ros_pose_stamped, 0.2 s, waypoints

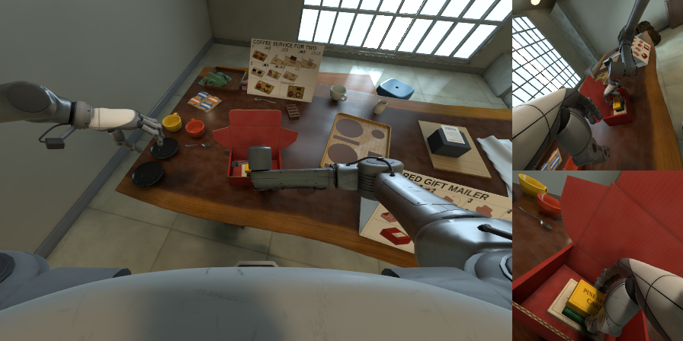R 589 4 71, 0 -1 -100, 100 0 0, 44, tips 13 18 134, 26 79 136, 7 79 135, -11 47 60. L 493 330 323, 7 -16 -99, -42 89 -17, 49, tips 13 -18 134, 25 -83 136, 7 -83 135, -12 -84 131. Base. Head 0 57. Camera 125 2 755, 54 0 -84, 0 -100 0
right_pose: {position: {x: 0.5890, y: 0.0040, z: 0.0705}, orientation: {x: 0.709, y: 0.706, z: -0.004, w: 0.002}}
right_gripper: {position: 0.0445}
right_thumb: {thumb_x: 0.0133, thumb_y: 0.0182, thumb_z: 0.1341}
right_index: {index_x: 0.0261, index_y: 0.0786, index_z: 0.1356}
right_middle: {middle_x: 0.0072, middle_y: 0.0792, middle_z: 0.1354}
right_ring: {ring_x: -0.0107, ring_y: 0.0468, ring_z: 0.0604}
left_pose: {position: {x: 0.4928, y: 0.3299, z: 0.3230}, orientation: {x: -0.217, y: 0.972, z: -0.084, w: 0.017}}
left_gripper: {position: 0.0486}
left_thumb: {thumb_x: 0.0133, thumb_y: -0.0183, thumb_z: 0.1338}
left_index: {index_x: 0.0252, index_y: -0.0831, index_z: 0.1355}
left_middle: {middle_x: 0.0068, middle_y: -0.0832, middle_z: 0.1351}
left_ring: {ring_x: -0.0117, ring_y: -0.0836, ring_z: 0.1314}
base: {forward: 0.0000, left: 0.0000, turn_left: 0.000}
head: {pan: 0.000, tilt: 0.998}

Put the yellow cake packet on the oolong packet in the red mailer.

right_pose: {position: {x: 0.5890, y: 0.0040, z: 0.0586}, orientation: {x: 0.709, y: 0.705, z: -0.001, w: 0.002}}
right_gripper: {position: 0.0295}
right_thumb: {thumb_x: 0.0144, thumb_y: 0.0408, thumb_z: 0.1299}
right_index: {index_x: 0.0246, index_y: 0.0676, index_z: 0.1332}
right_middle: {middle_x: 0.0066, middle_y: 0.0679, middle_z: 0.1322}
left_pose: {position: {x: 0.4928, y: 0.3298, z: 0.3228}, orientation: {x: -0.217, y: 0.972, z: -0.084, w: 0.017}}
left_thumb: {thumb_x: 0.0131, thumb_y: -0.0186, thumb_z: 0.1340}
left_index: {index_x: 0.0252, index_y: -0.0833, index_z: 0.1356}
left_ring: {ring_x: -0.0116, ring_y: -0.0837, ring_z: 0.1314}
base: {forward: 0.0000, left: 0.0001, turn_left: 0.000}
head: {pan: 0.002, tilt: 0.997}
